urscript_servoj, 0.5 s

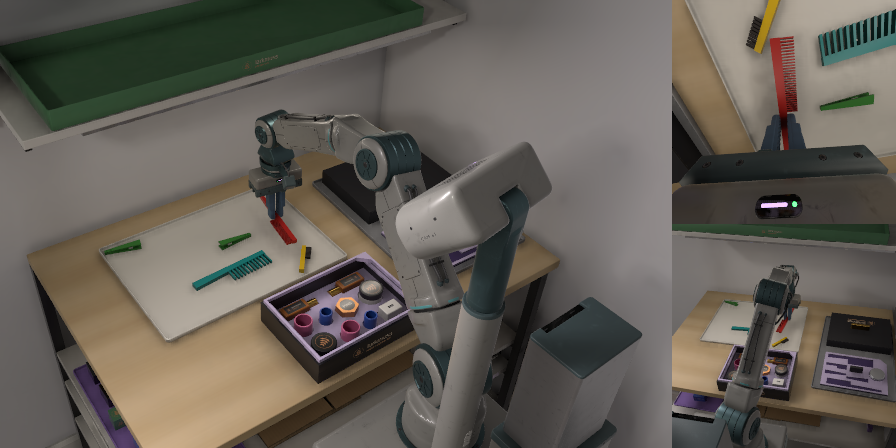R joints 13 41 16 74 -12 66 13, 670 -41 55, 1 0 -100, 17 99 0, 9. Torso joints 355. Base. Camera -473 721 1145, 60 -49 -63, -61 -79 4
servoj([0.2356, 0.7239, 0.2828, 1.2903, -0.2031, 1.1492, 0.2275])
rq_move(233)
set_torso([0.355])
set_base([0.000, 0.000, 0.0000])

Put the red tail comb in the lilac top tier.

servoj([0.4286, 0.4581, 0.1998, 1.6486, -0.1052, 1.0445, 0.4578])
rq_move(255)
set_base([0.000, 0.000, -0.0006])
